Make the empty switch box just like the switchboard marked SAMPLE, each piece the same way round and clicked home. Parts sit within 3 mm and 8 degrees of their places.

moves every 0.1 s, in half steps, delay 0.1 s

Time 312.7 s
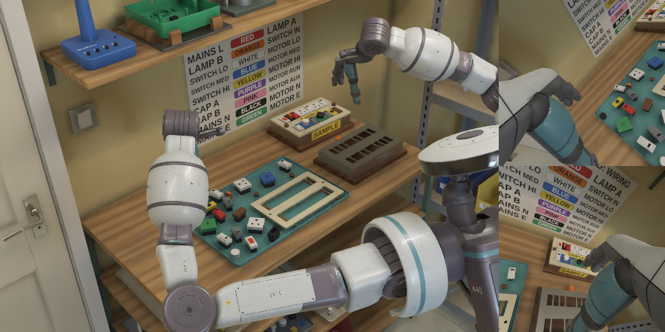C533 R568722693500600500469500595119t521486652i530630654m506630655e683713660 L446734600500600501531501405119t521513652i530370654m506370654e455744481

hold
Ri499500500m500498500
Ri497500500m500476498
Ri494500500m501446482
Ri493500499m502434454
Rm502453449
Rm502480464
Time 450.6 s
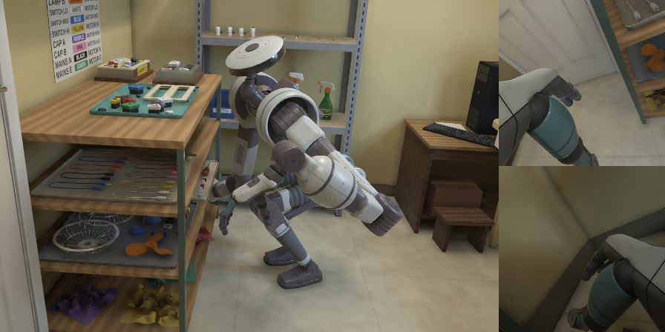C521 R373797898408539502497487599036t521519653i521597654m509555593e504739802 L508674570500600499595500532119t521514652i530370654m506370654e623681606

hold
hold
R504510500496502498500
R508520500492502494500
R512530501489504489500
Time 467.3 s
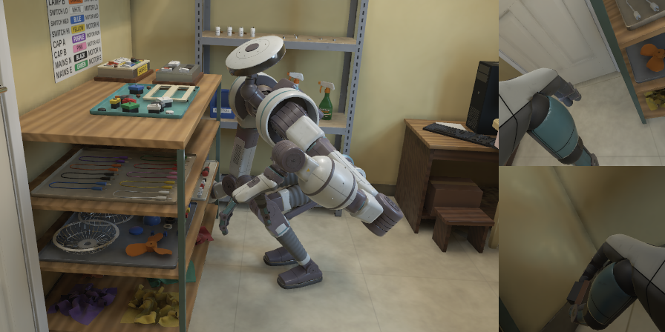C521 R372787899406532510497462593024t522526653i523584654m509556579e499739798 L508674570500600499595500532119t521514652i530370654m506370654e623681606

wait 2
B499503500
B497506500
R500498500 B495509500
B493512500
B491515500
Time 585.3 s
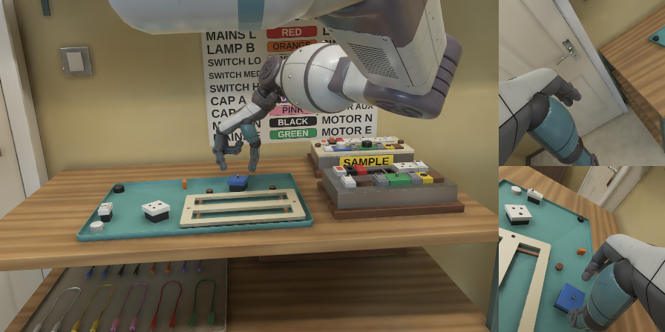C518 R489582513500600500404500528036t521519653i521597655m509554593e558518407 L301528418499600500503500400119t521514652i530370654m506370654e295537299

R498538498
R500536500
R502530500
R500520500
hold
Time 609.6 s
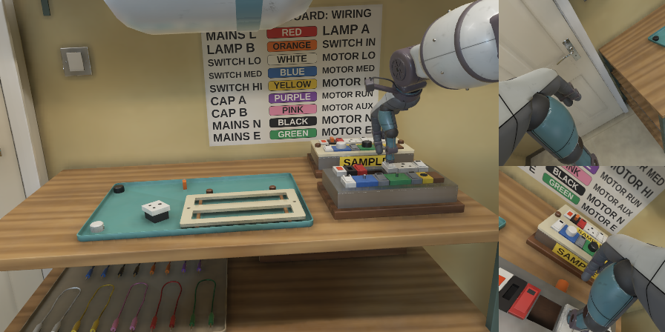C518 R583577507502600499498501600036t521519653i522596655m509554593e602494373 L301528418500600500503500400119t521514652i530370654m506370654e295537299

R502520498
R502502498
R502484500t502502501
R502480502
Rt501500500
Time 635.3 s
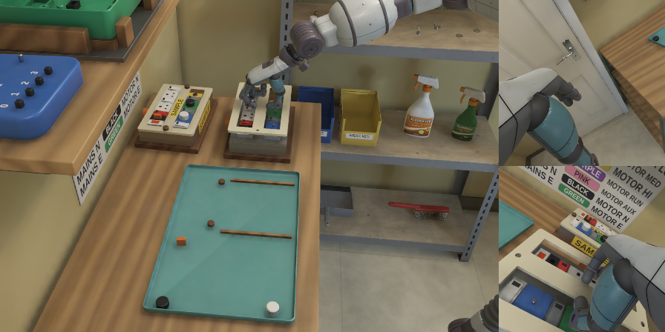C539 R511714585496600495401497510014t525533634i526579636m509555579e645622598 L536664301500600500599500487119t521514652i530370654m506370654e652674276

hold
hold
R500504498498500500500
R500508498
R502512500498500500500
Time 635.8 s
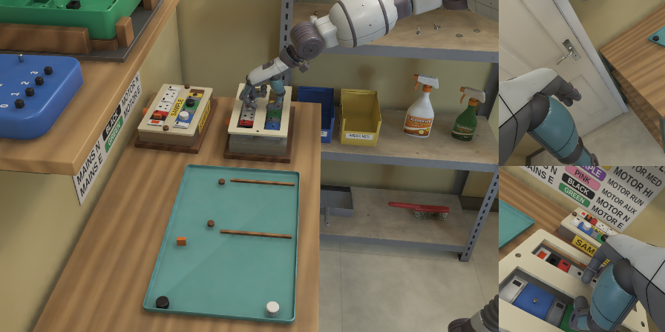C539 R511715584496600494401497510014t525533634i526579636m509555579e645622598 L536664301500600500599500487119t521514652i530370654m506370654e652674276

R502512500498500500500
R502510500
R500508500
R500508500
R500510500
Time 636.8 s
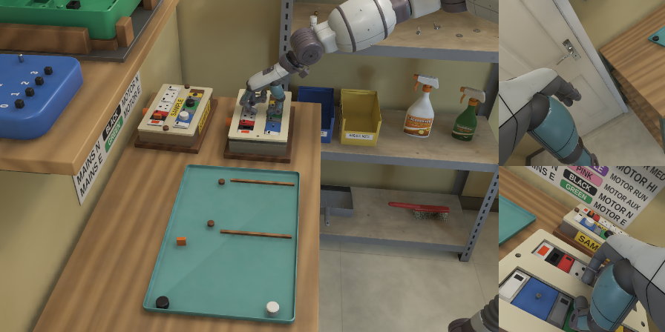C539 R511719584496600494401497510014t525533634i526579636m509555579e644624597 L536664300499600500599500487119t521514652i530370654m506370654e652674276

hold
hold
hold
hold
R500498500
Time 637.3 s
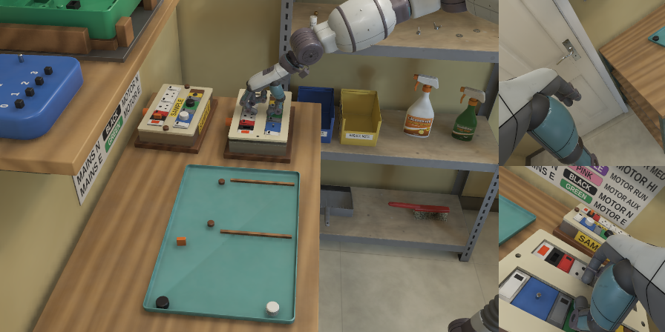C539 R511719584496600494401497510014t525533634i526579636m509555579e644624597 L536664301499600500599500487119t521514652i530370654m506370654e652674276

R500496500498500502500
R502492500
R502496500
R502502500
R500508500
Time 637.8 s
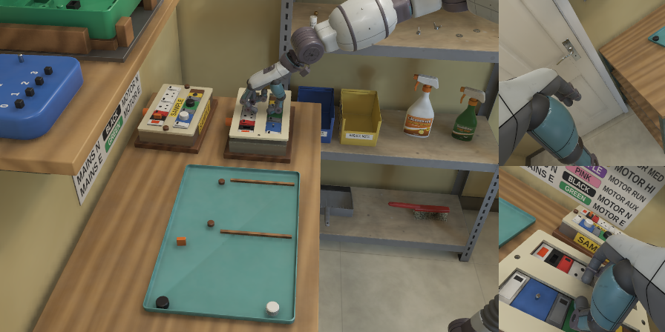C539 R511719584495600493401496511014t524533634i526579636m509555579e645624598 L536664301499600500599500487119t521514652i530370654m506370654e652674276

R500508500
R498506500
R500500500
hold
hold
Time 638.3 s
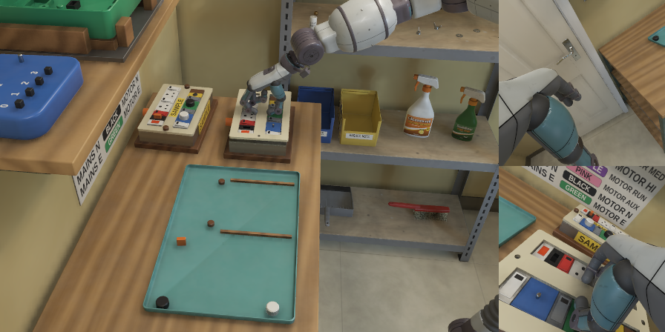C539 R511719584495600493401496511014t524533634i526579636m509555579e645624598 L536664301500600500599500487119t521514652i530370654m506370654e652674276

hold
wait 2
R500498500500502500500
R500496498500504500500
R500496498500504500500
R500500500
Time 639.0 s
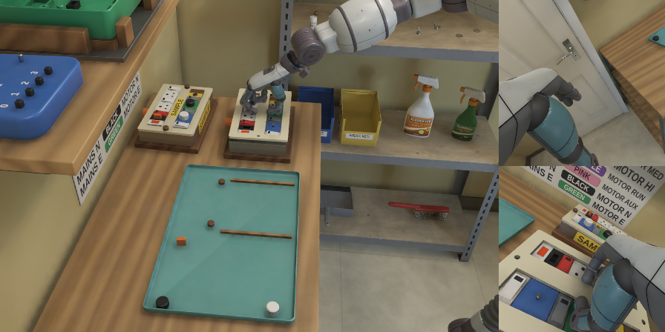C539 R511719584495600493401496513014t524533634i526579636m509555579e645624598 L536664301499600500599500487119t521514652i530370654m506370654e652674276

R500504500
R500506500
R500506500
R500506500
R500506500
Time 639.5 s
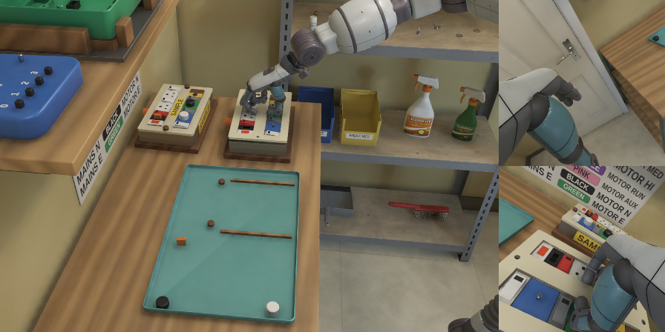C539 R511720584495600493401496513014t524533634i526579636m509555579e645624597 L536664301499600500599501487119t521514652i530370654m506370654e652674276

R500500500
hold
hold
hold
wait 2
Rt499508497
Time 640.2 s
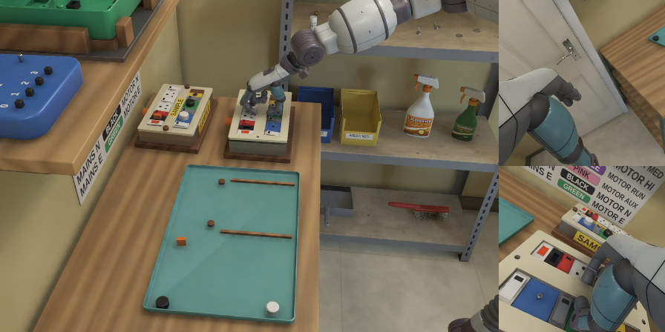C539 R511719584495600493401496513014t524533634i526580636m509555579e645624598 L536664301499600500599500487119t521514652i530370654m506370654e652674276

Rt500504498i501494497
R500498500t500500499i500500501
R500500500t500499500i500501500
Ri500501500
Rt500498500i500502499
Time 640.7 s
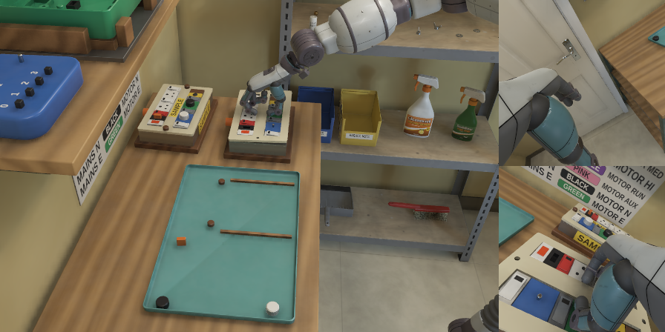C539 R511719584495600493401496513015t524532634i526580636m509555579e645624598 L536664301499600500599500487119t521514652i530370654m506370654e652674276

R500498500t500496499i499506499m500499506
Rt500494500i499508499m500498509
R500494500t500497500m500499510
R500486500m500500508
R500474500
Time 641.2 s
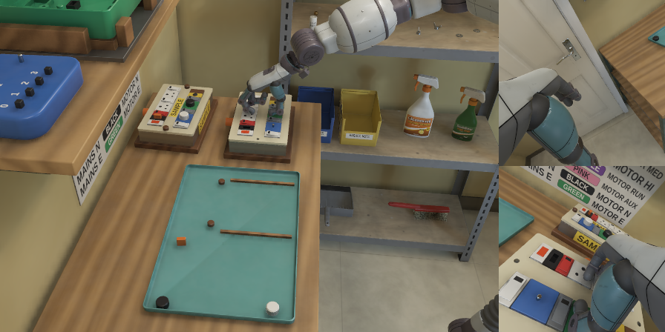C539 R511719584495600493401496513023t524527634i525588635m509553589e645624598 L536664301500600500599500487119t521514652i530370654m506370654e652674276

R500466500
R500460500m500501501
R500462500
R500466500
R500482500
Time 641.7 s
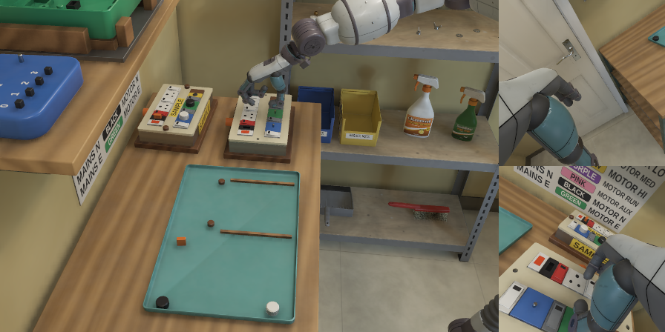C539 R511709584495600493401496513024t524527633i525589635m509555592e648621598 L536664301499600500599500487119t521514652i530370654m506370654e652674276

hold
R498500500
hold
hold
hold
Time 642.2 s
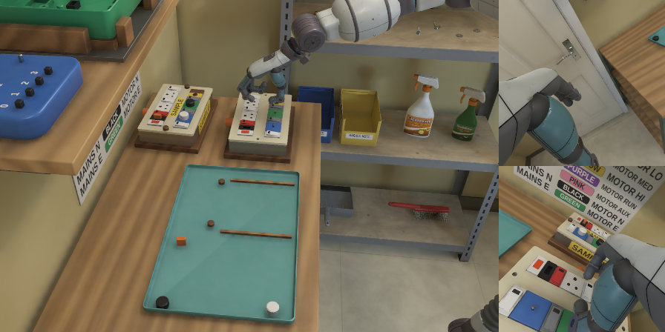C539 R511708584495600493401496513024t524527633i525589635m509555592e648621598 L536664301499600500599500487119t521514652i530370654m506370654e652674276

Rt500497500i499503500
Rt500494504i499506504
Rt498491510i498506508
Rt496490514i497510514
Rt498491514i498507514
Rt502490510i499511510
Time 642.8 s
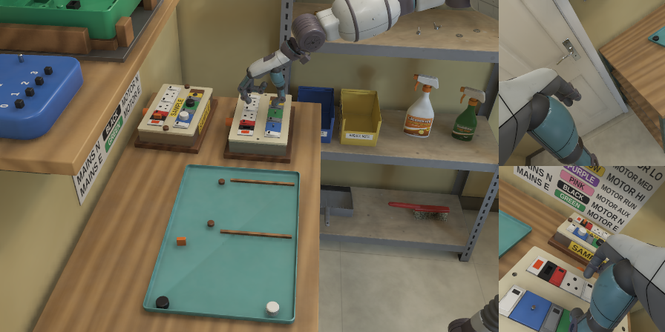C539 R511708584495600493401496513043t521515648i522602650m509555592e648621598 L536664301499600500599500487119t521514652i530370654m506370654e652674276

Rt502491505i500510504
Rt501491501i500512501
Rt501488500i500511500
Rt502487500i500511500
Rt498487500i500510500
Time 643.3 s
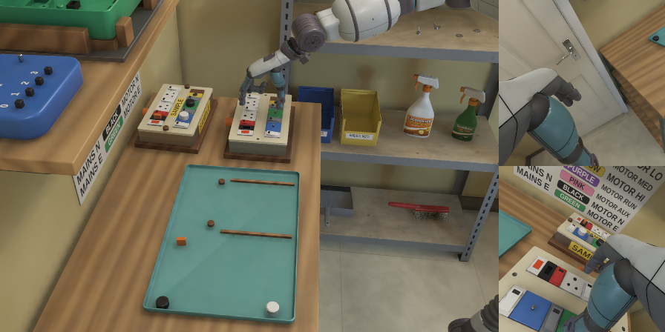C539 R511708584495600493401496513069t524497653i521620654m509555592e648621598 L536664301499600500599500487119t521514652i530370654m506370654e652674276

Rt498489499i500509499
Ri500506498
hold
hold
hold
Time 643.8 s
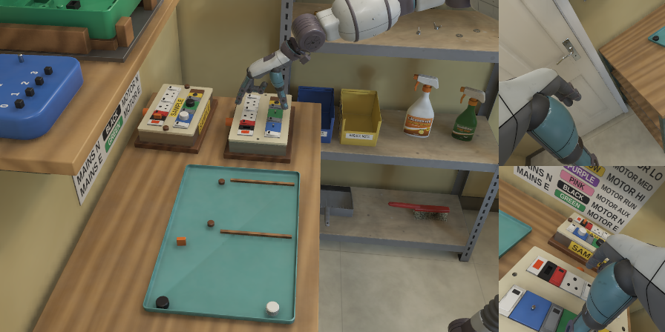C539 R511708584495600493401496513085t522487652i521630652m509555592e648621598 L536664301499600500599500487119t521514652i530370654m506370654e652674276

hold
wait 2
R502510500508500496500
R504522498514500492500
R504532496
R502534498504500496500
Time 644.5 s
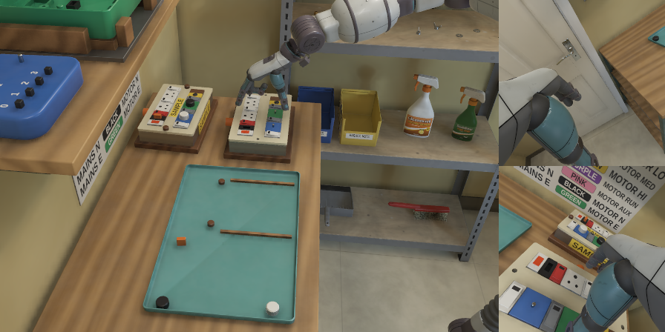C539 R511712584498600499401499513085t522487652i521630652m509555592e646622598 L536664301500600500599500487119t521514652i530370654m506370654e652674276

R500530500
R500522500
R500518500
R500520500
R500524498
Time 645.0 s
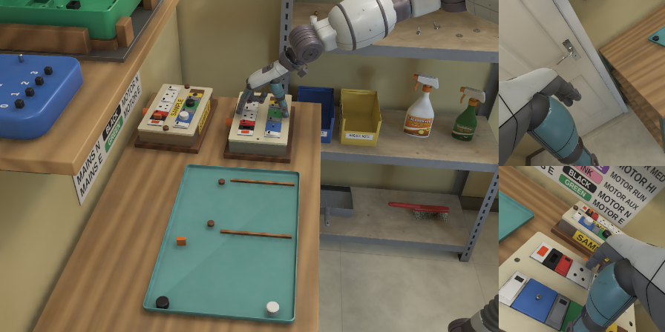C539 R511717584499600499401499513086t521486652i521630652m509555592e644624597 L536664301499600500599501487119t521514652i530370654m506370654e652674276

R502528500
R502530500
R502524502i502500501
R502502502e504492502
R502480502
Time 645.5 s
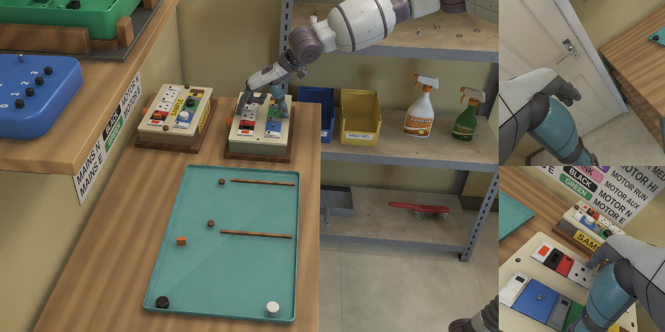C539 R511717584500600499401500513086t520486651i520630652m509555592e644624597 L536665300500600500599500487119t521514652i530370654m506370654e653674276

R500476502t502501500i502499500
Rt501500500i501500500
Rt500499500i500502499
Ri499504499
Rt500505501i499499500
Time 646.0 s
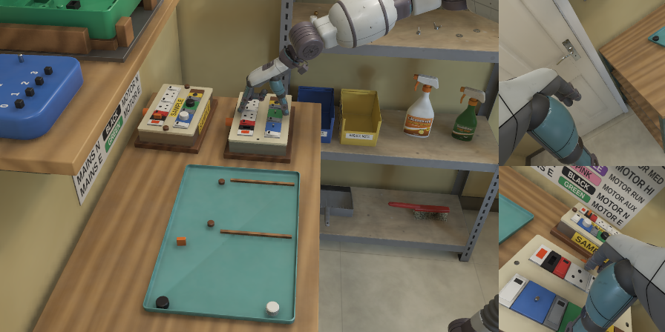C539 R512714584499600499401499513084t522486652i523625654m509555592e645622598 L536664301499600500599501487119t521514652i530370654m506370654e652674276

R494494488t500510502i499495501
R488484472500498500500t499512501i499491501
R476480446t500512500i500490500
R468486424502496502500t500511500i500490500
R458494400t500510500i500490500
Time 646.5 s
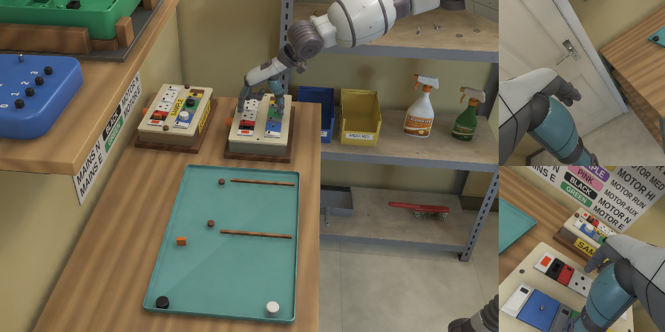C539 R508711577499600499401499512063t522501653i521615655m509555592e641623597 L536664301499600499599501487119t521514652i530370654m506370654e652674276

R451496390500496500500t500509499i500490499e436512480
R449498384500496500500t500510495i500489493e428512474
R449498384500496500500t501511487i501490487e428514470
R449498384500496502500t502511482i502491483e426518466
R451502384500494502500i503492488e424520462
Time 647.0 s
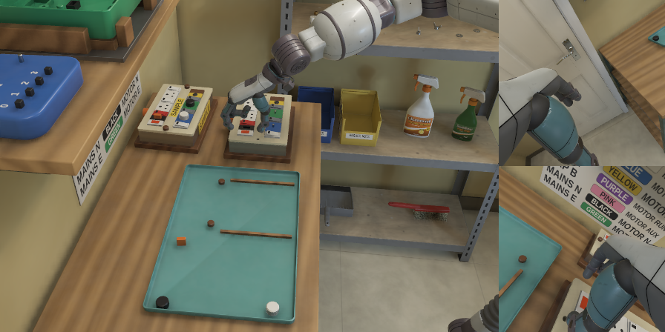C539 R496710549498600499400498508036t522519645i523597645m509555592e623627590 L536664301499600499599500487119t521514652i530370654m506370654e652674276

R451504382t501506492i502491494e424520458
R447498384500496502500t501507497i501496498e422518452
R449500384500496500500t500504499i500497499e422518448
R451504384500494500500t500501500i500497500e422520444
R449502382e422520440
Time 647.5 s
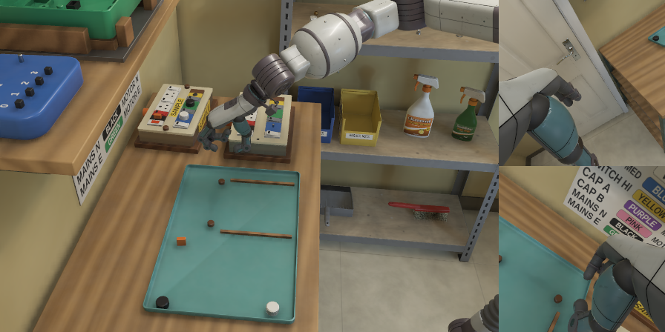C539 R481710516498600499400498504022t524528633i525587635m509555592e603632578 L536664301500600499599500487119t521514652i530370654m506370654e652674276

R449502384500496502500t500503500e424518436
R449504384500496502500t500503499i500498499e426518430
R449506384500496504500t500500499i500500499e428516426
R449510384502496502500t500501500i500501500
R451516386502496502500t500503500i500497500m500500499
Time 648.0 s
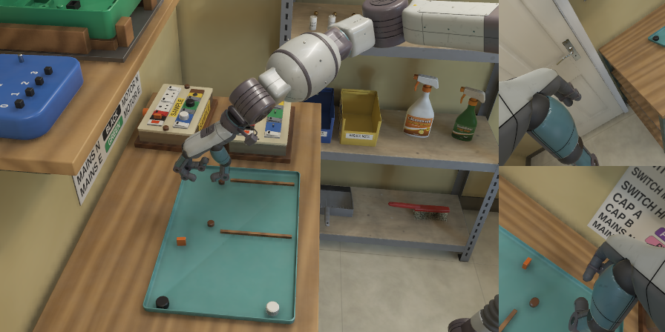C539 R469711490497600499400497501020t524530633i525585635m509555592e584636559 L536664301500600499599500487119t521514652i530370654m506370654e652674276

R455520394500496502500t500507499i501493498m500499496e442520418
R462528408500496502500t500500501i500501500m500499500e452520424
R472534434t500498501m500500502e468522440
R484544458500498502500e482526458
R492542482t500499500
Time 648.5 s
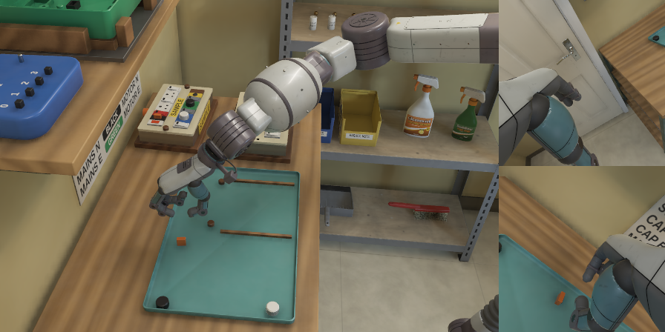C539 R459719466497600500400497497018t524532633i525585635m509554593e572641542 L536664300500600499599500487119t521514652i530370654m506370654e652674276

R498534496
R500520500
hold
hold
hold
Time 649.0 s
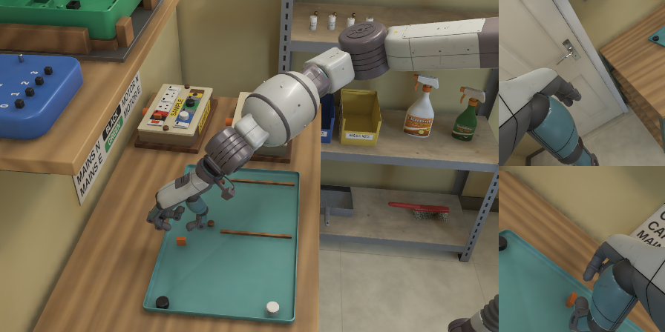C539 R459724465496600500400496497018t524531633i525585635m509554593e572644540 L536664301499600500599501487119t521514652i530370654m506370654e652674276

R500514500
R502528500500498502500
R502540500
R502540500
R500530500
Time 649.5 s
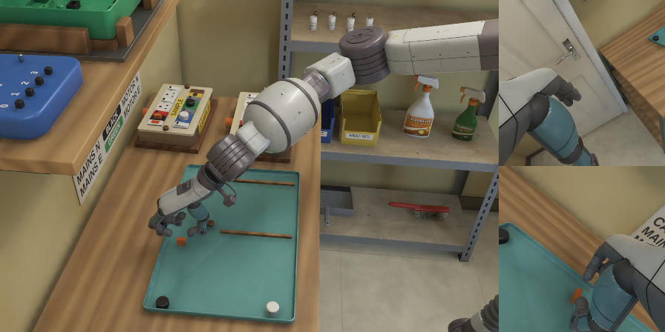C539 R459731465495600499400495496018t524531633i525586635m509554593e573648539 L536664301500600500599500487119t521514652i530370654m506370654e652674276

R500520500
hold
hold
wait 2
Rt500502500i500499500 L500500500
Rt500505500i500495500
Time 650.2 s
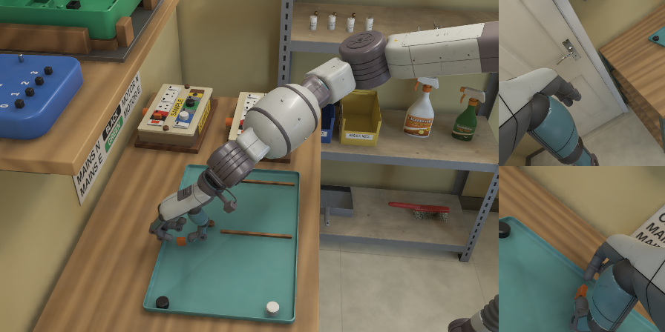C539 R459733465495600500400495496018t524532633i525585635m509554593e573649538 L536664301499600500599500487119t521514652i530370654m506370654e652674276

hold
Ri501495500
Ri501495500
Rt500501500
Rt500502500i500496501
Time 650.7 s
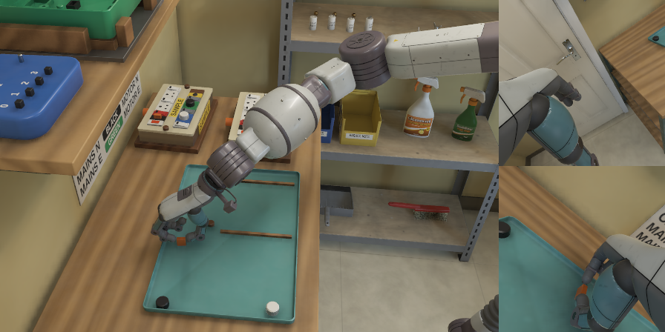C539 R459733465495600500400495496008t524537633i527577635m509554593e573649538 L536664301499600500599500487119t521514652i530370654m506370654e652674276

Rt500503500i500496501
Rt500500499i499500500
Rt500501499i500498499m500500499
Rt501503498i501496497m500500496
Rt501506498i501494497
Rm500500496
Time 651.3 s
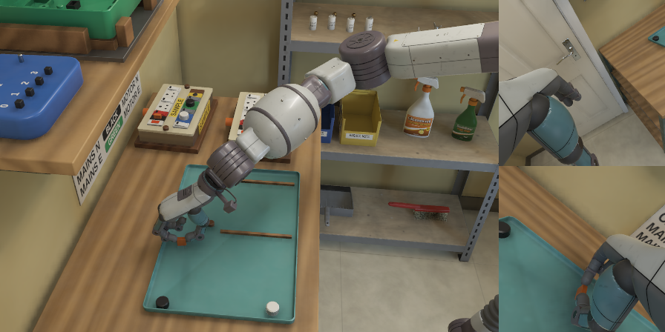C539 R459733465495600500400495496007t524538633i527575635m509555590e573649538 L536664301500600500599500487119t521514652i530370654m506370654e652674276

Rt500507498i501493498m500500496
Rm500500496
Ri501493497m500500496
R500502500m500500496
hold
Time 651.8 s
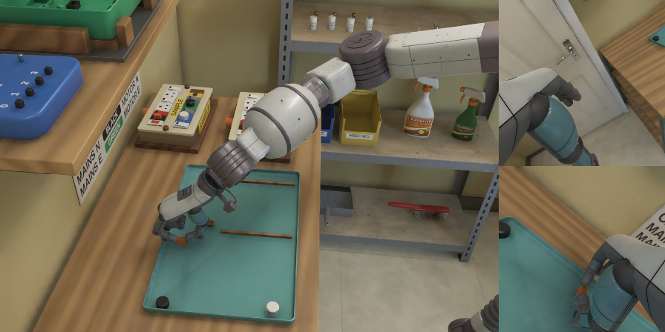C539 R459733465495600499400495496006t524538633i527575635m509555583e573649538 L536664301499600500599500487119t521514652i530370654m506370654e652674276

Rm500500496
R500498500e496492500
R500478500e496482506
R500454504m500501498e498472514
R504424514e502462526
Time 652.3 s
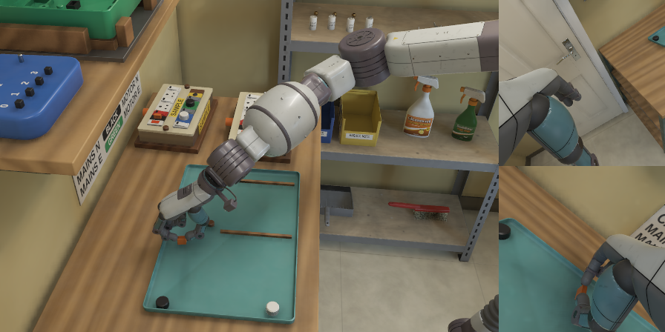C539 R459729466495600500400495496006t524538633i527575635m509555579e573646540 L536664301500600500599500487119t521514652i530370654m506370654e652674276

R510410528500502500500e508454540
R522416558500504498500e524456562
R534434588500504498500e542460578
R543454612500506498500e558468588
R543464620498506500500e566472588
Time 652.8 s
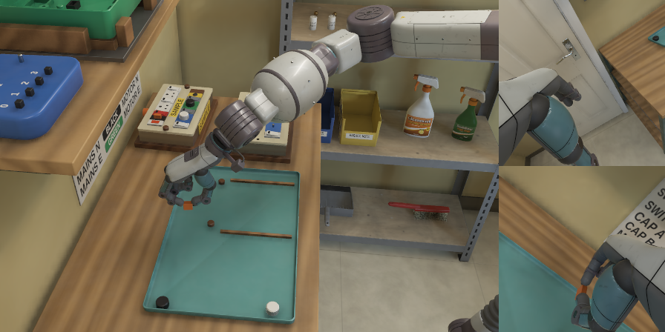C539 R466709485494600500400494500007t524538633i527575635m509556578e581636556 L536664301499600500599501487119t521514652i530370654m506370654e652674276

R547482622498506498500e570480584
R547486622500506498500e572482578
R545488622500506498500e574480572
R547494622500506498500e576480568
R547498622498506498500e578482562
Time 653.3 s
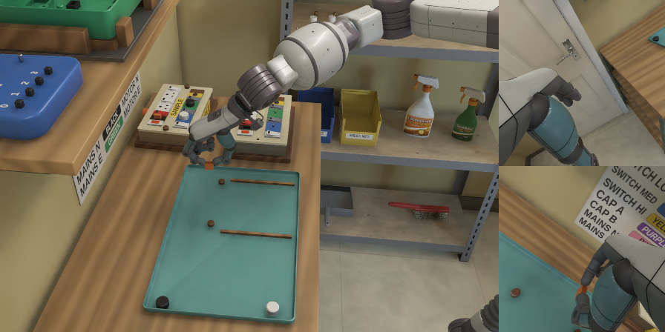C539 R479706516495600500400495505007t524538633i527575635m509556578e600631576 L536664301499600500599501487119t521514652i530370654m506370654e652674276

R547498624500506498500e578484558
R547498624500506500500e578482552
R547504622500506498500e576484548
R545502622498506500500e576482542
R545506620498506500500e572484536
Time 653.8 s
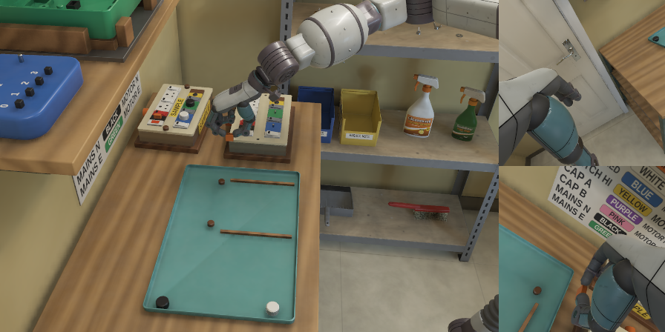C539 R491707547495600499401495510007t524538633i527575635m509556578e620627589 L536664301499600500599501487119t521514652i530370654m506370654e652674276

R543508610500506500500e564486530
R536512596500506498500
R528522572
R518522552500504500500
R510528528
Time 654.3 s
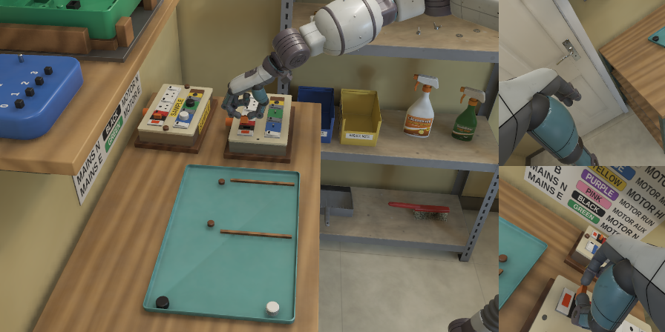C539 R498710566495600499401496514007t524538633i527575635m509556578e633625594 L536664301499600500599501487119t521514652i530370654m506370654e652674276

R504524514
R502516502
hold
hold
hold
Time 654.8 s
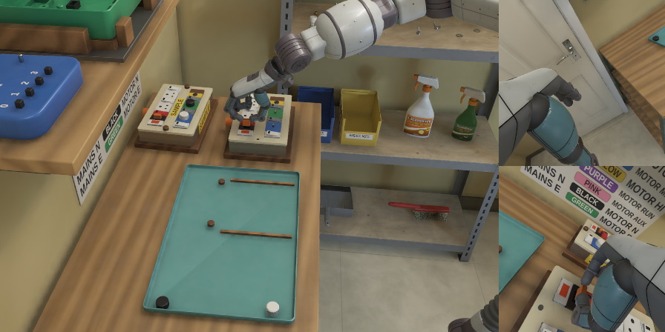C539 R499714567495600499401495515007t524538633i527575635m509556578e633627594 L536664301499600500599500487119t521514652i530370654m506370654e652674276

hold
R498502500500498498500
R498504500
R498508500
R500510500
R500510500
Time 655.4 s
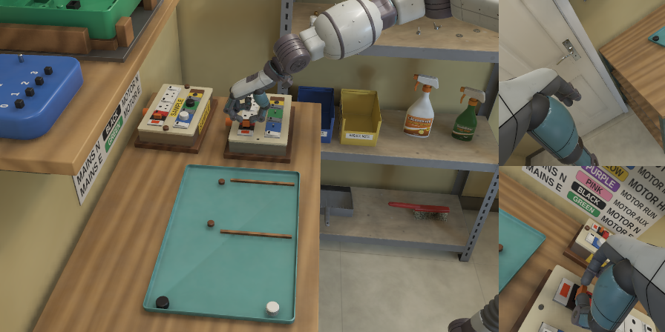C539 R499715567496600499401496514007t524538633i527575635m509556578e632627593 L536664301500600500599500487119t521514652i530370654m506370654e652674276

R500510500
R500510500
R500510500
R500512500
R500512500
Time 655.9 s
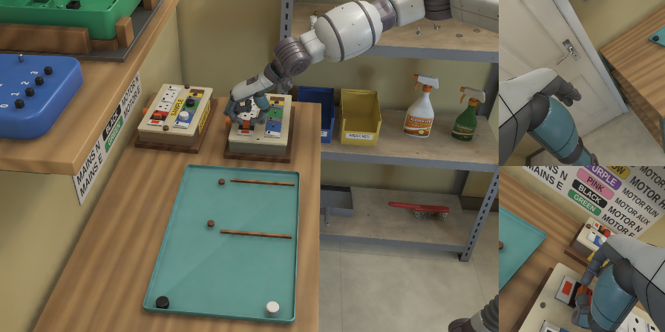C539 R499717567496600499401496514007t524538633i527575635m509556578e632628593 L536664300499600500599501487119t521514652i530370654m506370654e652674276

R498502500
R500500500
hold
hold
hold
hold
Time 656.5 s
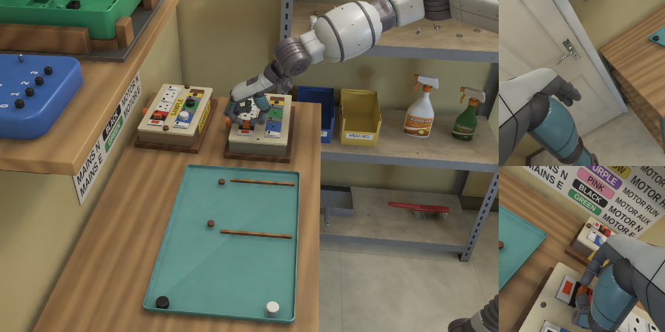C539 R499717567496600499401496514007t524538633i527575635m509556578e632628593 L536664301499600500599500487119t521514652i530370654m506370654e652674276

R500502500
R500510500
R500520500
R500528500
R500534500
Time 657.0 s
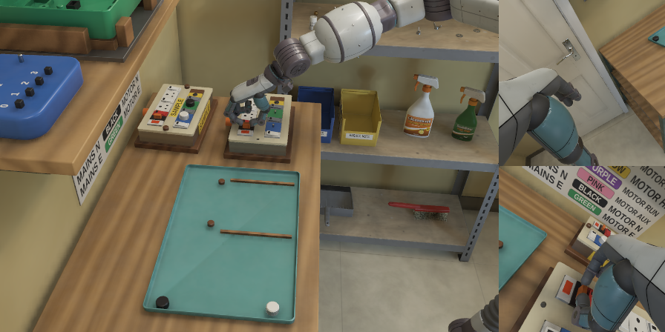C539 R499718567496600499401496514007t523537633i527574635m509556578e632629593 L536664300499600500599501487119t521514652i530370654m506370654e652674276

R500530500
R500518500t502507499
R500504502
R500490502
R500488502
